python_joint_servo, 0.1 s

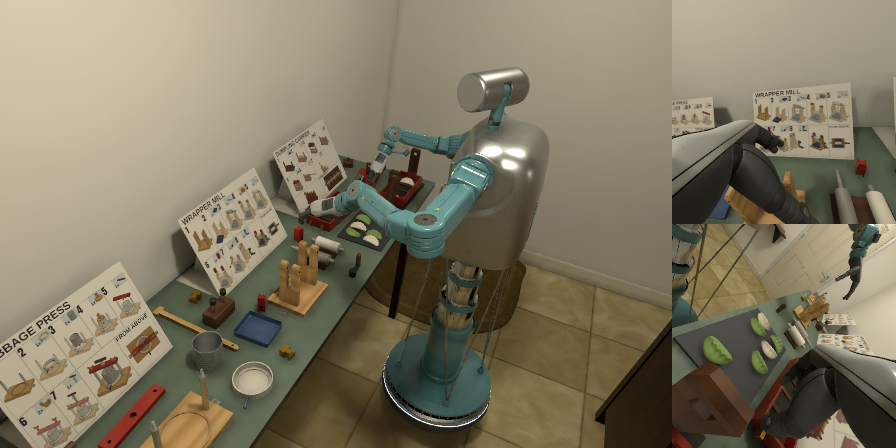R joints 37 38 -33 92 75 -75 -69, 481 -201 130, 23 -1 -97, -2 100 -2, 29, tips 15 16 125, 15 77 125, 6 43 74. L joints 15 90 -21 128 50 -48 94, 449 346 276, 24 -44 -87, -87 -49 0, 96, tips 15 12 123, 21 -106 124, 4 -106 125. Torso joints 403. Base. Camera -128 1557 1175, 33 -76 -56, -90 -44 7
right.servo_j([0.639, 0.656, -0.578, 1.605, 1.315, -1.310, -1.206])
right.gripper.move(0.029)
right.move_thumb(0.015, 0.016, 0.125)
right.move_index(0.015, 0.077, 0.125)
right.move_middle(0.006, 0.043, 0.074)
left.servo_j([0.261, 1.563, -0.367, 2.241, 0.868, -0.830, 1.644])
left.gripper.move(0.096)
left.move_thumb(0.015, 0.012, 0.123)
left.move_index(0.021, -0.106, 0.124)
left.move_middle(0.004, -0.106, 0.125)
torso.move(0.403)
base.move(0.000, 0.000, 0.000)

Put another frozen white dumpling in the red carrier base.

right.servo_j([0.571, 0.591, -0.630, 1.699, 1.171, -1.172, -1.189])
right.gripper.move(0.030)
right.move_index(0.015, 0.078, 0.125)
right.move_middle(0.006, 0.043, 0.073)
